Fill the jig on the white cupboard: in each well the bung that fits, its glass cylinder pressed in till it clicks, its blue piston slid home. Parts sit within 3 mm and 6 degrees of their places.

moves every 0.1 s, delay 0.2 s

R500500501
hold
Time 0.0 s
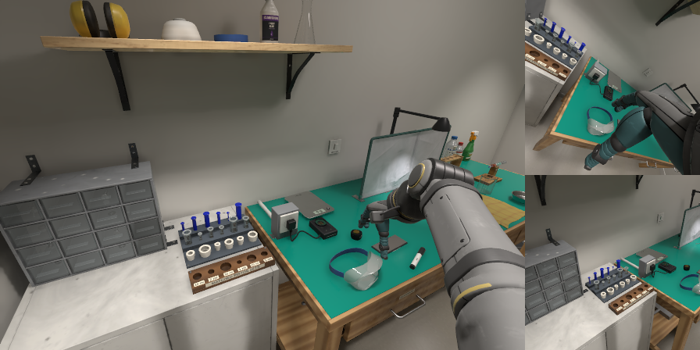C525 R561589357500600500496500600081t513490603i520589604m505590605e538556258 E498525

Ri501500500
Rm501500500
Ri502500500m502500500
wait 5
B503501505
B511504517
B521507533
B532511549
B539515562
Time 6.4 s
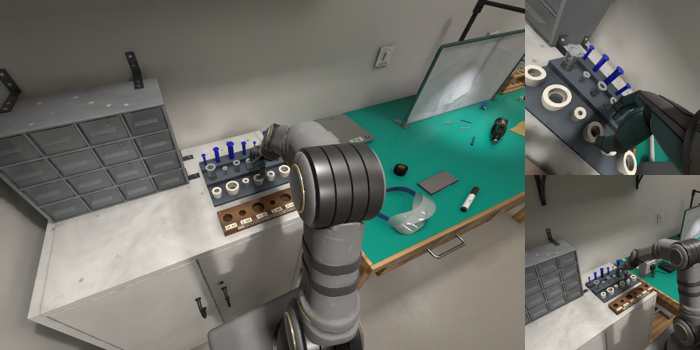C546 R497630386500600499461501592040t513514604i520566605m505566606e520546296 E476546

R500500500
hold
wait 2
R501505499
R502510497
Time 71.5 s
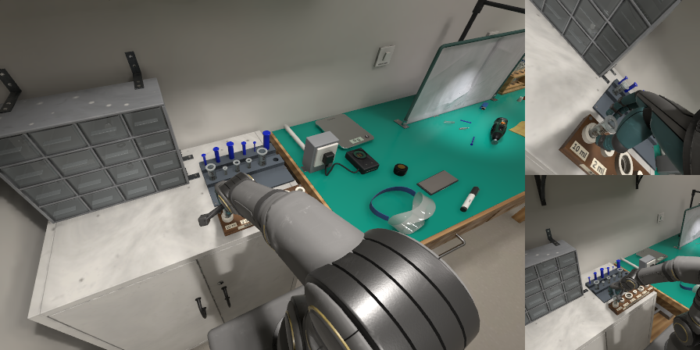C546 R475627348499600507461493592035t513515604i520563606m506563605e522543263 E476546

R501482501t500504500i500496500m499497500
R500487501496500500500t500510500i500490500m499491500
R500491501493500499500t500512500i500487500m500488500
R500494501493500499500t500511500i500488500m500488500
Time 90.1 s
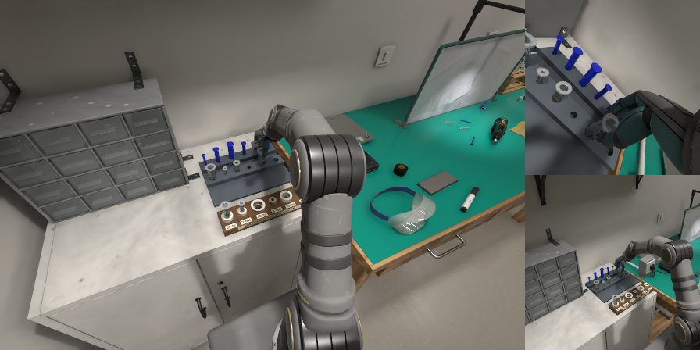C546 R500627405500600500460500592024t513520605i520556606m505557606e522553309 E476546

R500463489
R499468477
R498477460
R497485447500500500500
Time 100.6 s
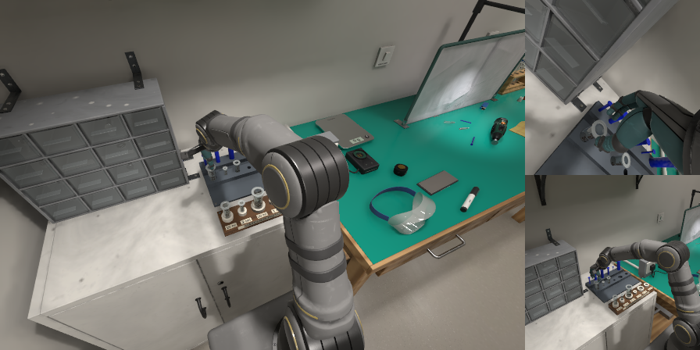C546 R459622387500600500460500592039t512513605i520565606m506565605e513550302 E476546

R501520501t500504500i500497500m500497500
R501516500t500506500i500495500m500495500
R500511500i500495500m500495500
Rt500505500i500494500m500495500
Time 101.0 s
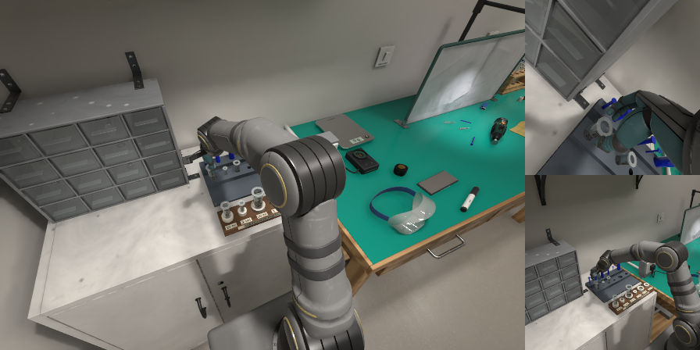C546 R459627387500600500460500592038t512514605i520565606m506565605e512551304 E476546

Rt500504500i500494500m500495500
R501500501t500504500i500494500m500494500
Rt500505500i500494500m500494500
Rt500505500i500494500m500494500
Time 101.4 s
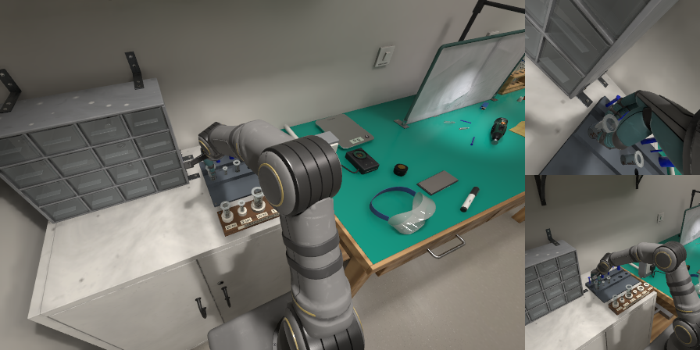C546 R459630387500600500460500592025t513521605i520557606m506558605e512551304 E476546

R501499500t500503499i500498499m500499499
R501493500t501506498i499497498m500498498
R501485500i499498499
R501471500
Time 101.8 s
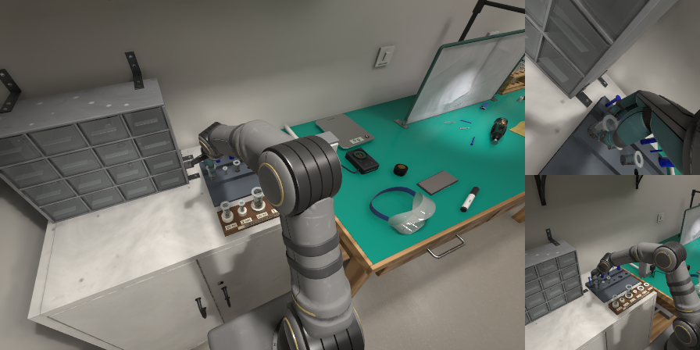C546 R459630387500600500460500592020t513522605i520553606m506554606e512551304 E476546

R503461499t500505499
R514459495
R528464490501500501500
R545475484
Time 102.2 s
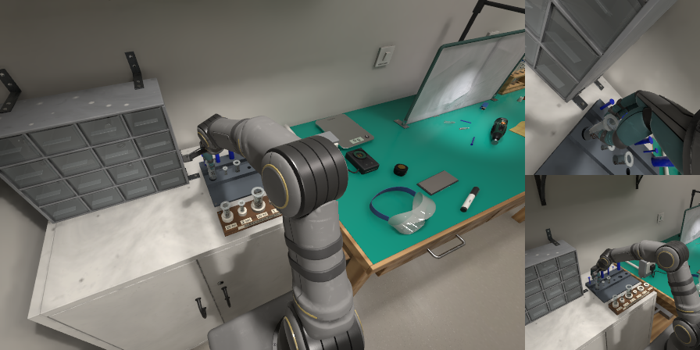C546 R459624387500600500461500592019t513523604i520554606m506555605e513550302 E476546

R556484480
R562491478
R564496478500500500500
R564500478
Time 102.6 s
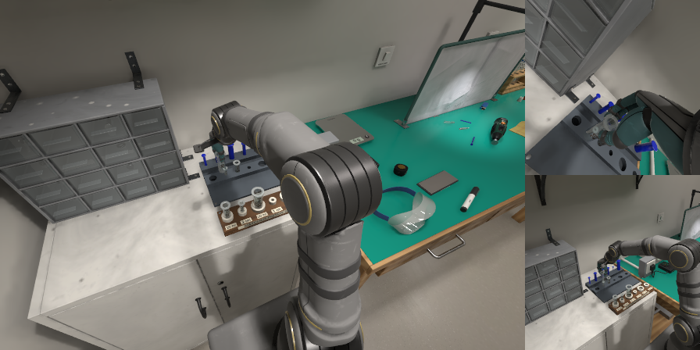C546 R471613383499600502460498592019t513523604i520554606m506555605e519545292 E476546

R564503478
R564505478500500500500
R563508478
R559511480501500500500
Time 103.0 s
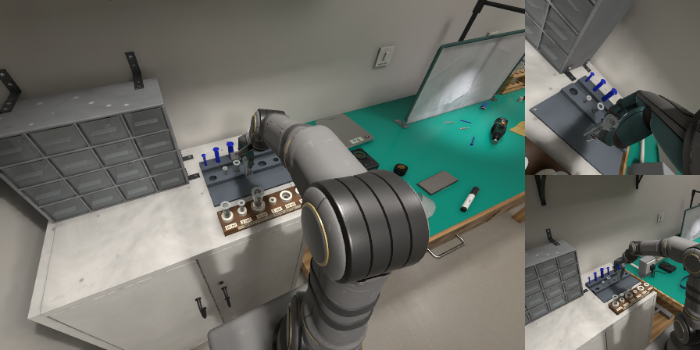C546 R492612376499600502461498592019t513523604i520554606m506555605e522542279 E476546

R552514482
R538515487
R525513492
R512509497
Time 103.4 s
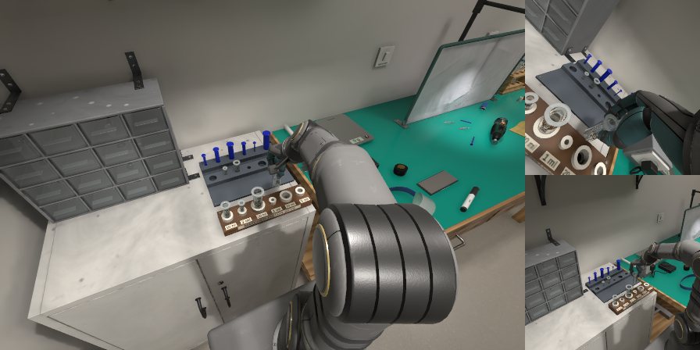C546 R512615369498600503461496592019t513523604i520554606m506555605e523542271 E476546

R505505499
hold
hold
hold
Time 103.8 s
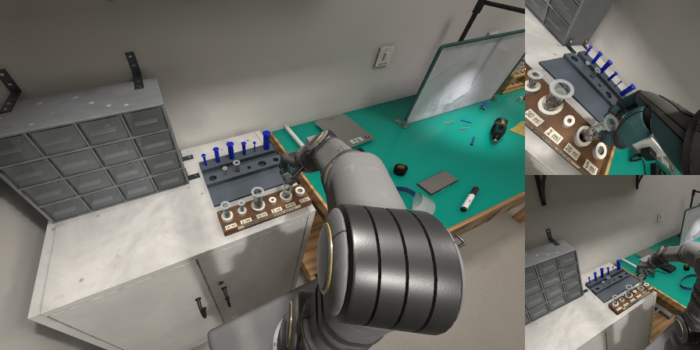C546 R518619366498600503460496592019t513523604i520554606m506555605e523542271 E476546

hold
hold
R499500501
R499500502
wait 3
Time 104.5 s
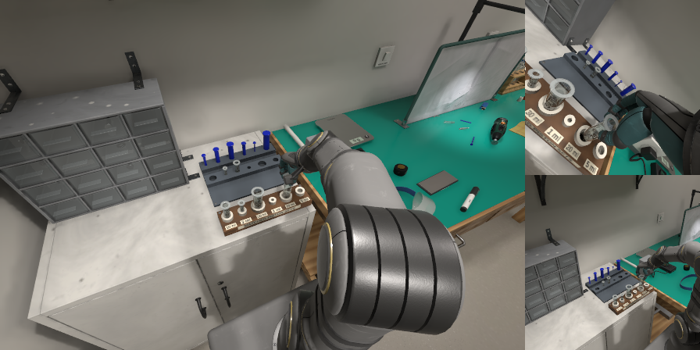C546 R518619366499600503461497592019t513523604i520554606m506555605e523542271 E476546

hold
R499503500501500500500
R499507500
R499510500501500501500
R500510500
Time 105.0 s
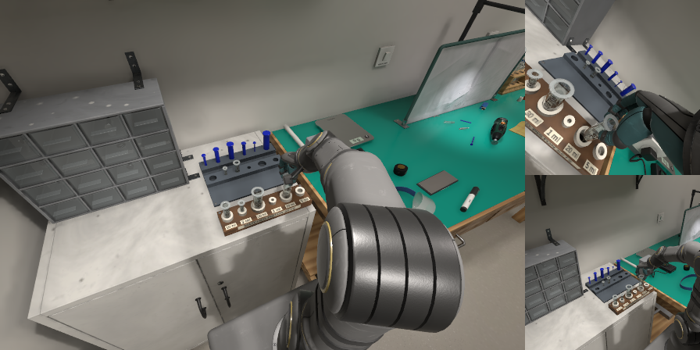C546 R518619367499600503461496592019t513523604i520554606m506555605e523542271 E476546

R500509501
R500507501
R500505501
hold
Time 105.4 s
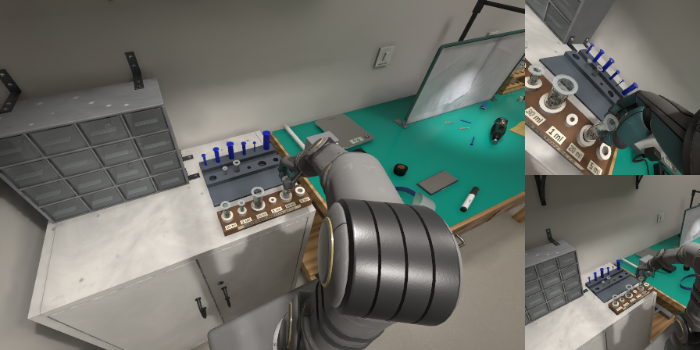C546 R518623366498600504461495592019t513523604i520554606m506555605e524542272 E476546

R500501500
hold
hold
hold
R500502501
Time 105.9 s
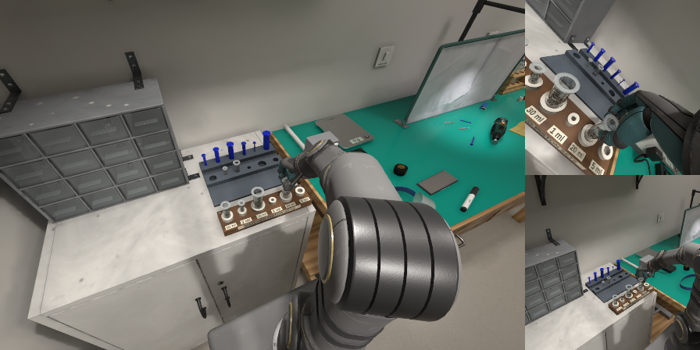C546 R518624366498600504461495592019t513523604i520554606m506555605e524542273 E476546

R500504501500500499500
R500506501
R500505500t501503499
R500504500t500501500i500499500m500499500
R500503500t500499500i500501500m500501500
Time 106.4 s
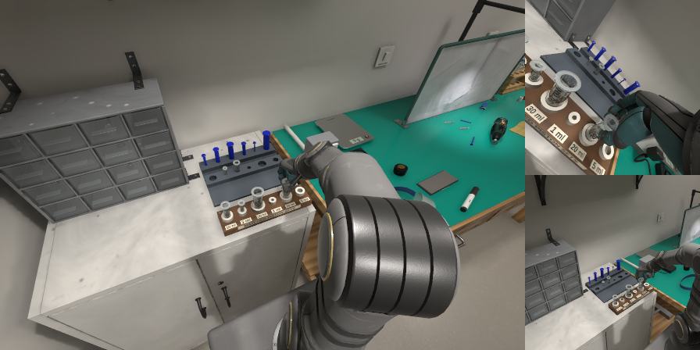C546 R518625366499600504460496592019t513523604i520554606m506555605e524542273 E476546

Rt500499500i500502500m500502500
R500501501t500498500i500502500m500502500
Rt500498500i500503500m500503500
Rt500494500i500507500m500506500
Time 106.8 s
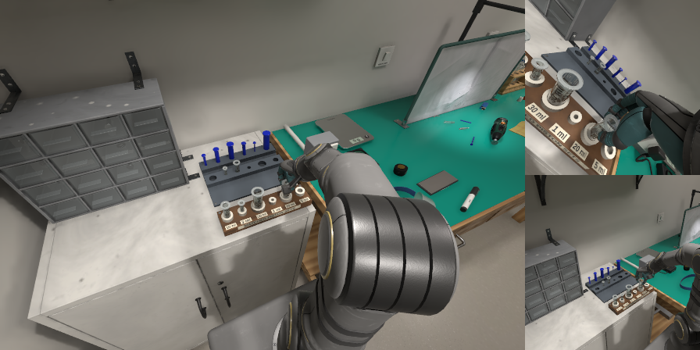C546 R518626366499600504461496592022t513521604i520556606m506556605e524542274 E476546

R500499501t500490500i500511500m500510500
R500497501t500492500
R500491501
R500485501
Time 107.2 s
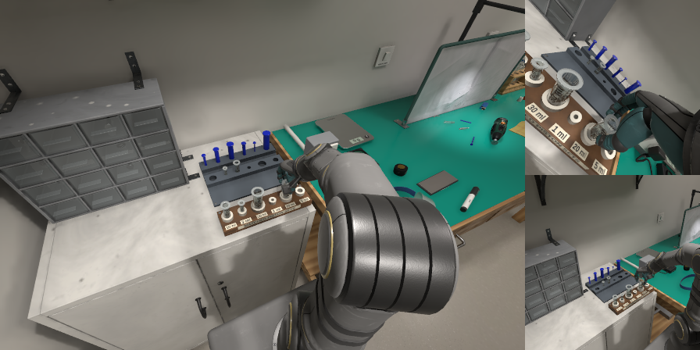C546 R518626366499600504461496592038t512514604i520565606m506565605e524542274 E476546

R500483501
R500484500t500505500i500497500m500497500
R500488501498500499500t500510500i500491500m500491500
R501491501496500499500t500512500i500487500m500488500
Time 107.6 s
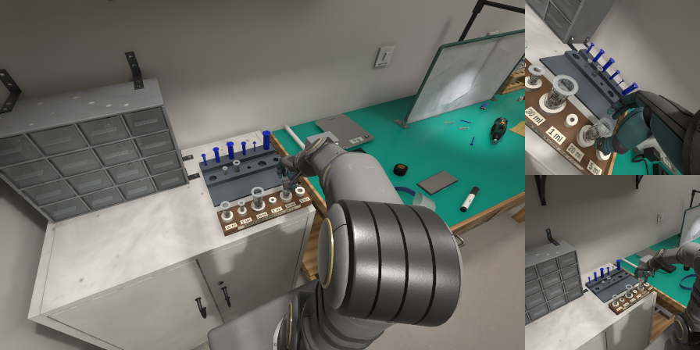C546 R518622366499600504461496592043t512512604i520567606m506567605e524542272 E476546

R501494501496500499500t500511500i500487500m500488500
R501496501497500499500t500502499i500497499m500498499
Rt501505499i499496499m499497499
Rt500502500i500498500m500497500
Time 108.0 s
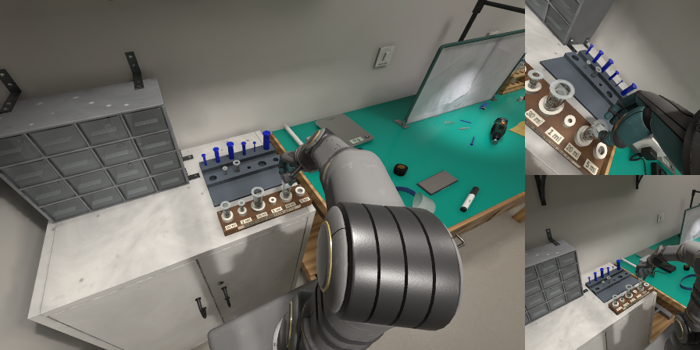C546 R518619366500600501461499592018t513524604i520554606m506555605e523542271 E476546

hold
Rt500498500m500501500
R500501501t500504499i500497499m500498499
R500503500t500501500i500500499m500499500
R500505500t500501500i500499500m500499500
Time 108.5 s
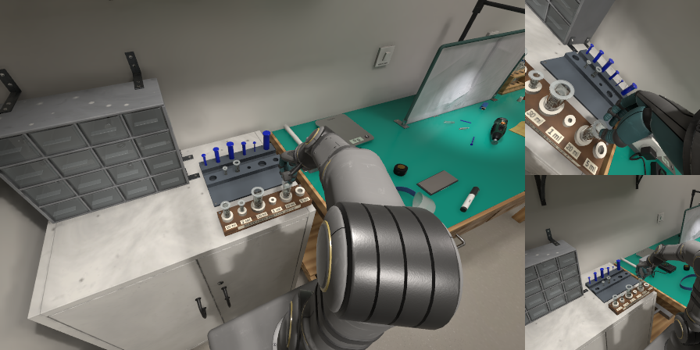C546 R518618366500600500461500592014t513526604i520552606m506552605e523542271 E476546

R500506500t500503500i500498500m500499500
R500508500t500503499
R501511500t500503499m500498499
R501513500t500498501i500502501m500500501
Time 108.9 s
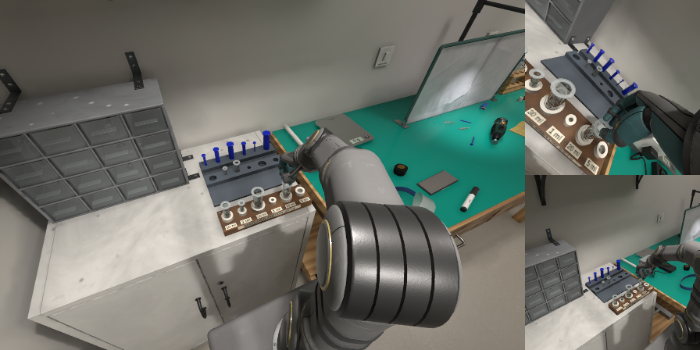C546 R518619366500600500461500592011t513527604i520551605m506552605e523542272 E476546

R501514500i500503500
R501514499i500504501m500501501
R501513500i500505501
R500507501t500495502
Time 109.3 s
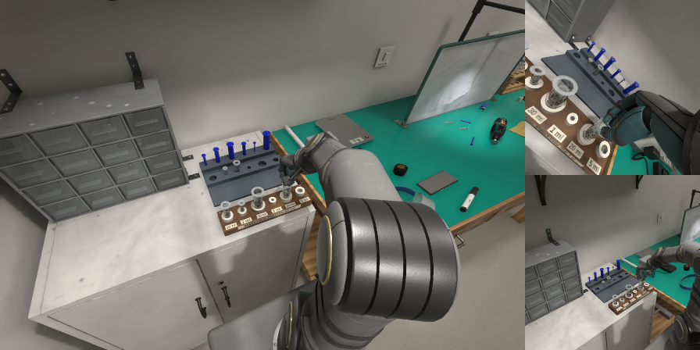C546 R518622366500600501461499592006t513530603i520548605m506550605e524542273 E476546

R500500502t500492502i500507501m500504501
R500494502t499491502i501507501
R500488501t499490502i501507501m500505501
R500488500i500502500m500502500
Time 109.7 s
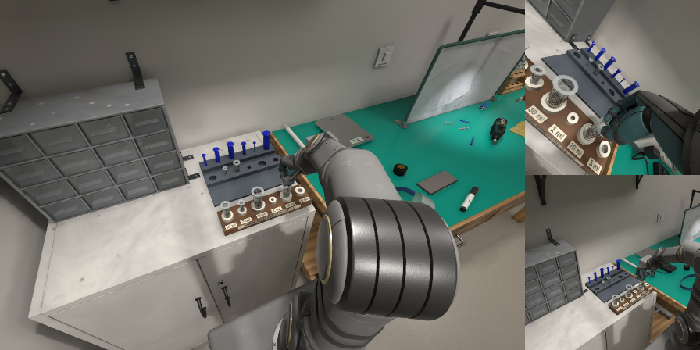C546 R518626369500600501461499592006t513531603i519550605m506551605e524547276 E476546

Rt500500499i500498500m500499500
R500497501t501503499
hold
Rt500502500i500499500
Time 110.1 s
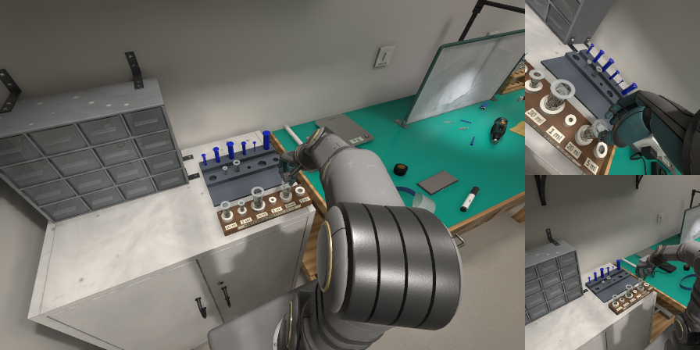C546 R518618366500600500460500592020t512522605i520556605m506555606e523542271 E476546

hold
R496500504t500494500i500505500m500506500
R490500509t500492500i500508500m500508500
R477500518
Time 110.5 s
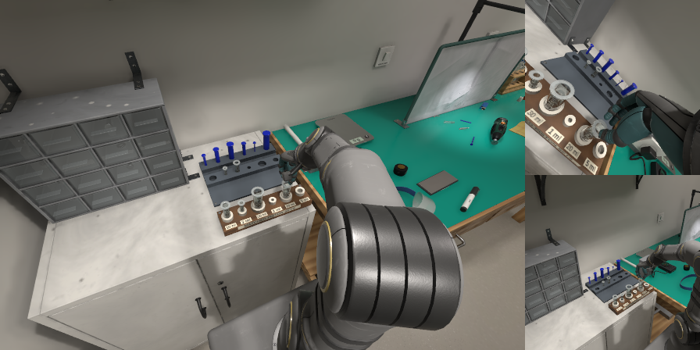C546 R518618366500600500460500592016t513525605i520554606m506553606e523542271 E476546

R464500528
R453501536i500501500
R447501541
R444503542
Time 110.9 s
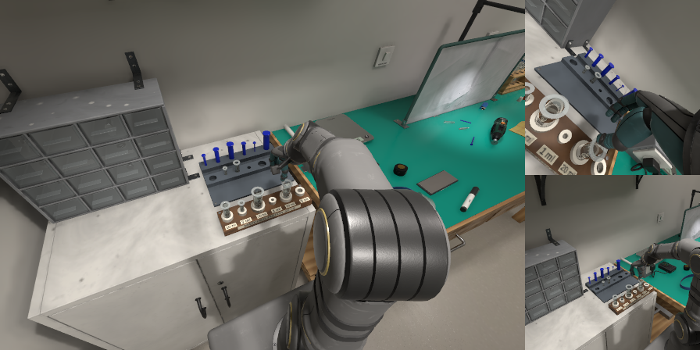C546 R510618372500600500461500592031t513518605i520561606m506561606e523542276 E476546

R443504543
R446508541
R450512538
R460515530
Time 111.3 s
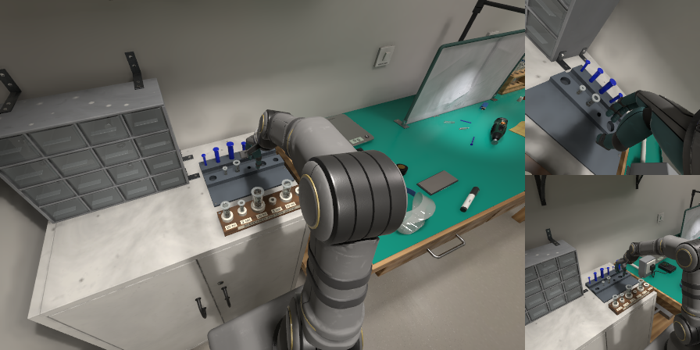C546 R492619386500600499460501592031t513517605i520561606m506561606e522544290 E476546

R473516521
R486513511
R495508505
hold
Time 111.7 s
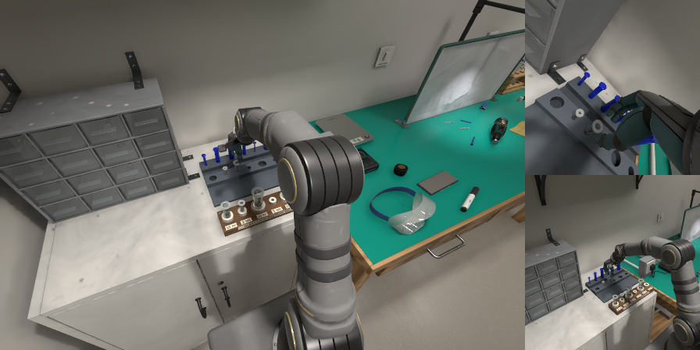C546 R479624395500600500460500592031t513517605i520561606m506561606e518549303 E476546

hold
R500500500
hold
R500501500
R501506500
R501513500
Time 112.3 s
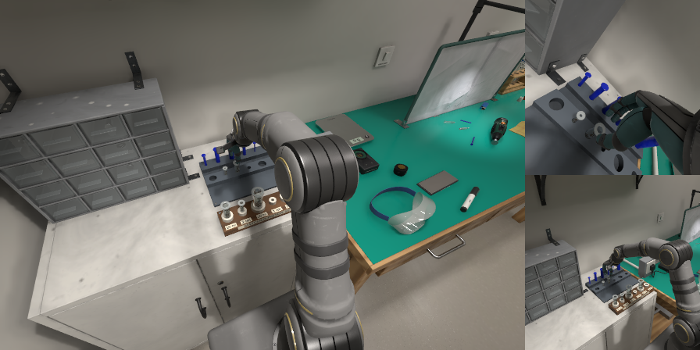C546 R478625396500600500461500592031t513517605i520561606m506561606e517550304 E476546

R501518500
R501520500t500503500i500496500m500496500
R500515501t500506500i500494500m500494500
R500510501i500494500m500494500
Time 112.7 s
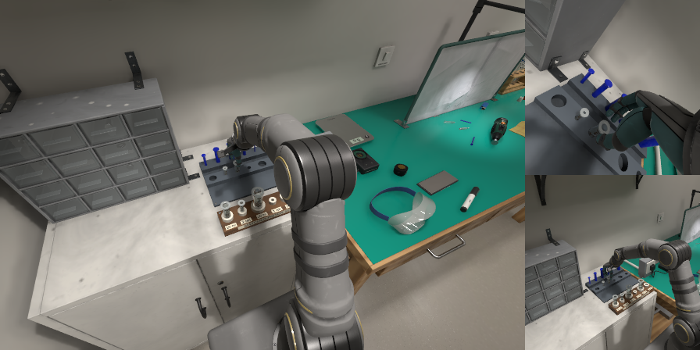C546 R479629396500600500461500592031t513517605i520561606m506561606e517551305 E476546

R500505500t500505500i500494500m500494500
Rt500504500i500494500m500494500
Rt500504500i500494500m500494500
Rt500505500i500494500m500494500
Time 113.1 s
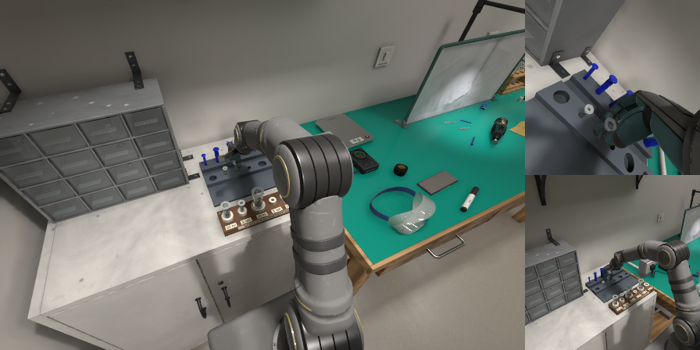C546 R479633396500600500461500592017t513524605i520554606m506554606e516552307 E476546

Rt500505500i500494500m500494500
R500499501t500501500m500498499
R500492501t500506498i499497498m500497497
R501484500501500500500t501508497m499496497
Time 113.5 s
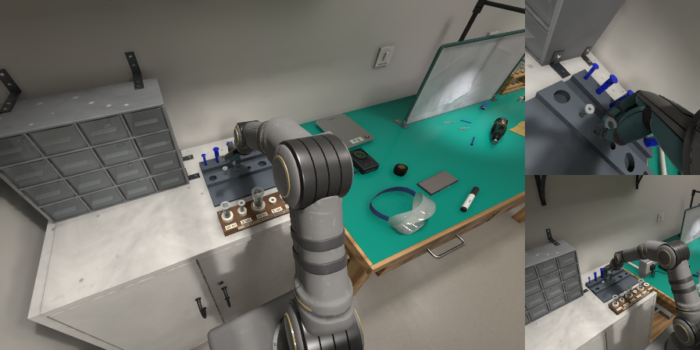C546 R479633396500600500461500592010t513526605i521548606m506549607e516552307 E476546

R501469499t501506498i499499499m500497499
R505459498502500500500
R517458492t500504499m500497499
R533465484
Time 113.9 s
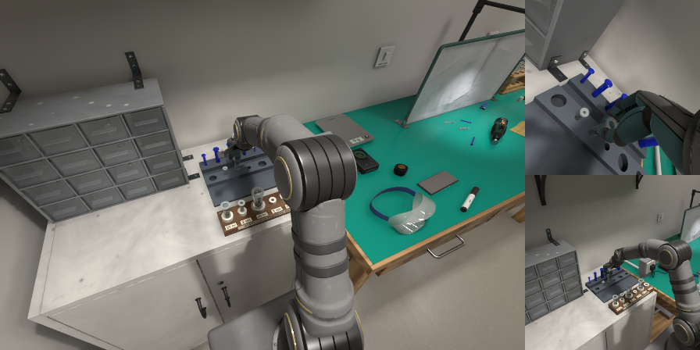C546 R479629396500600501460499592009t513527604i520548605m505549606e517551305 E476546

R549476476501500500500
R558486472
R563493470502500500500
R564499469t500505499i499497499
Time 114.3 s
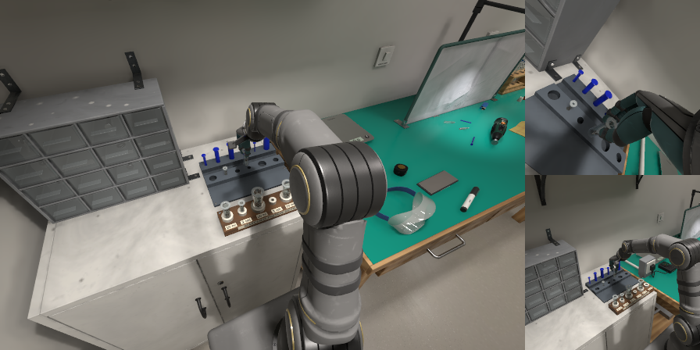C546 R489616391500600503461497592009t513527604i520548606m506549606e521546296 E476546

R565504469t500506499m500496498
R564507469501500500500
R560512471
R553514474501499499500
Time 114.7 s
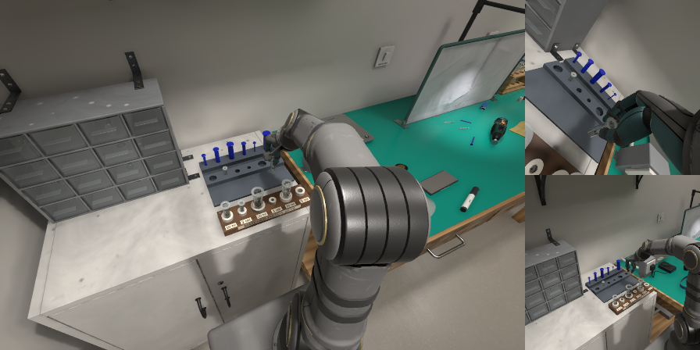C546 R510616380500600505461496592009t513526605i520548606m506549606e524543283 E476546

R540516481501499499500t500505499m499497499
R526515488501500499500i500498499
R513511495
Rm500497499
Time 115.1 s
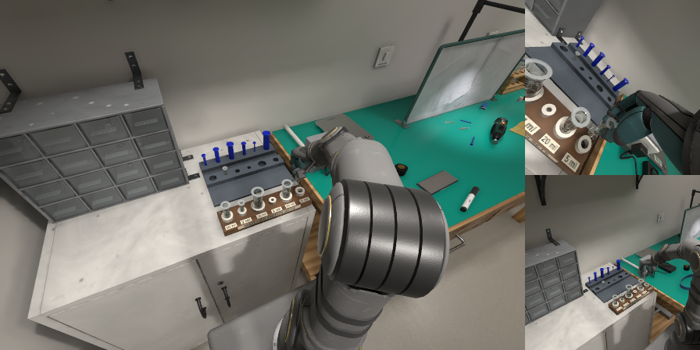C546 R527620372500600507460494592009t513526605i520548605m505549606e525542277 E476546

R501502500
hold
hold
hold
R499503501501500498500
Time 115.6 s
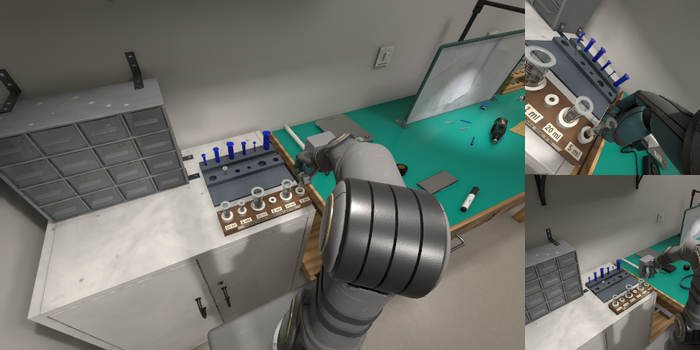C546 R529622371500600507461494592009t513527605i520548605m505549606e525542277 E476546

R498506501501500496500
R498509501
R499509501
R500509501500500499500
R500508501
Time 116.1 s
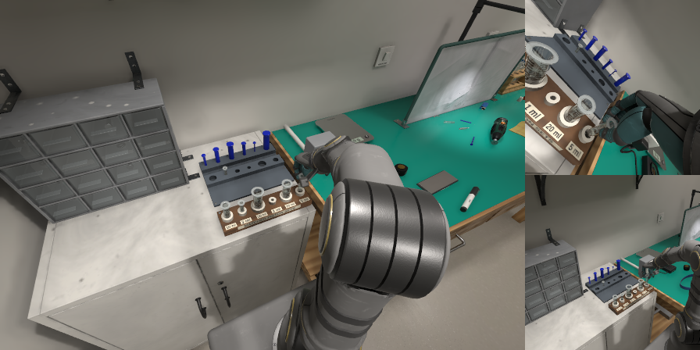C546 R529624371503600508460494592009t513527605i520548605m505549606e525542278 E476546

hold
hold
hold
hold
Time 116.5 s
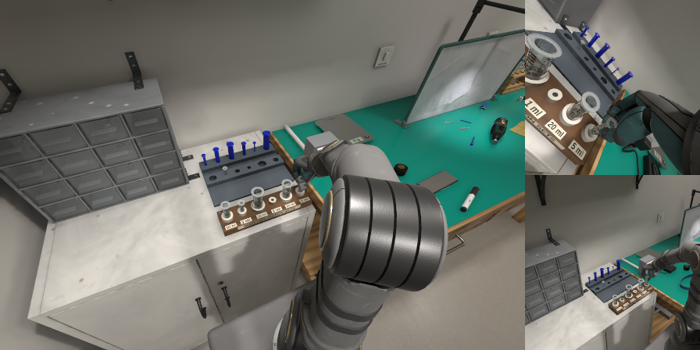C546 R529626371504600508460495592009t513527605i520548605m505549606e525542279 E476546

R500502500
R500505500
R500506500
R501506501t500503499i500499500m500498499
Rt500501500m500499500
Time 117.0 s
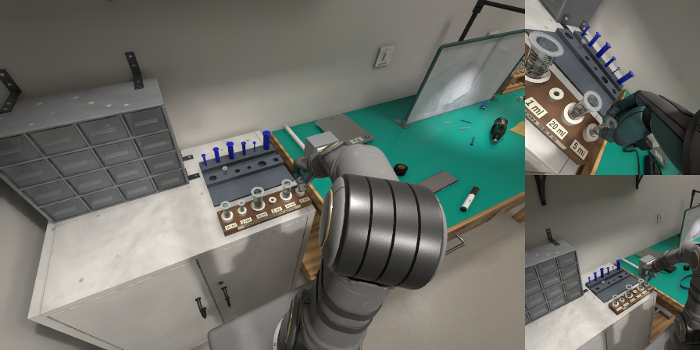C546 R529627371504600508460495592009t513527605i520548605m505549606e525542279 E476546

R500503501t500499500i500501500m500501500
Rt500499500m500501500
Rt500498500i500502500m500502500
Rt500497500i500503500m500503500
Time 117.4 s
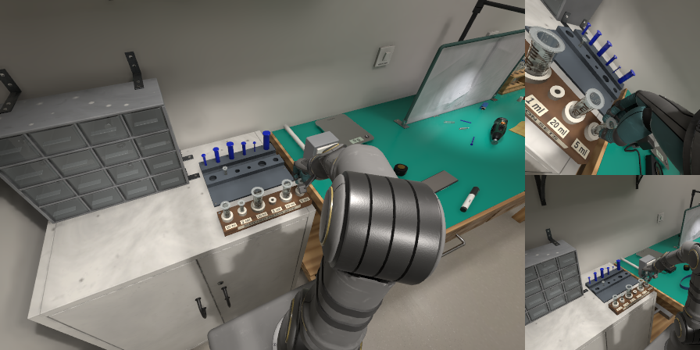C546 R529629371504600508460495592011t513526605i521549606m505550606e525542280 E476546

Rt500495500i500507500m500507500
R500499501t500491500i500512500m500511499
R500497500m500510499
R501491500
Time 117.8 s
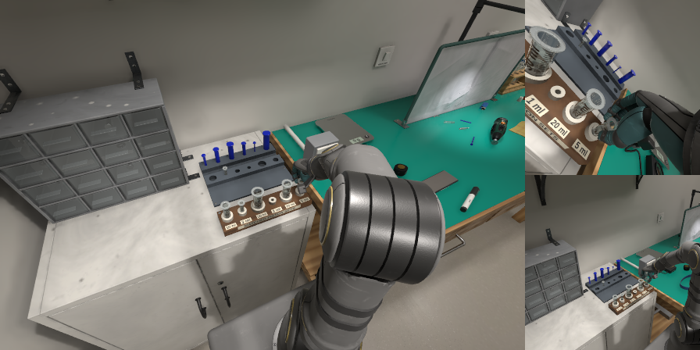C546 R529629371504600508460495592021t513522605i521554605m505555606e526542280 E476546

R501486500t500498500m500502500
R501483501
R500484501t500506500i499496500m500497500
R500487501496500502500t500508500i499494500m500495500
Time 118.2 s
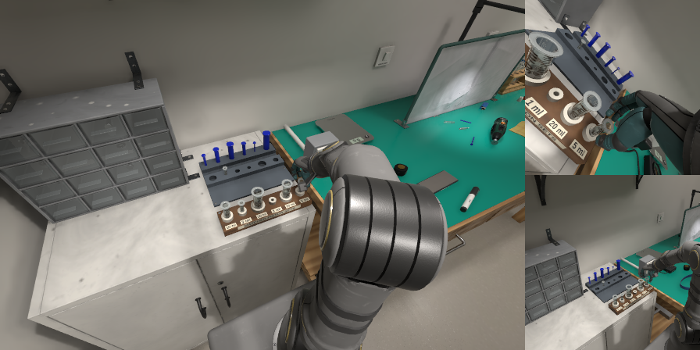C546 R529626371504600508460495592035t512515605i521562605m505563605e525542279 E476546

R501491501492500504500m500495500
R502494501492500505500t500506500i500494500m500495500
R502496501t500505500i500495500m500495500
Rt500506500i500494500m500495500
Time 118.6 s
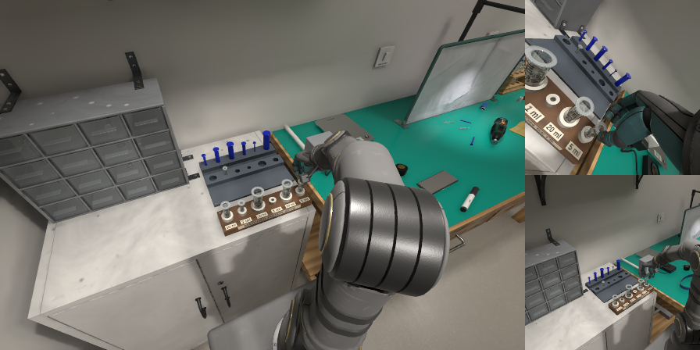C546 R529622371502600503460498592022t513523605i520557605m505558605e525542278 E476546

R500498501t500506500i500494500m500495500
Rt500506500i500494500m500495500
R500501501t500506500i500494500m500495500
R500502501t500506500i500494500m500495500
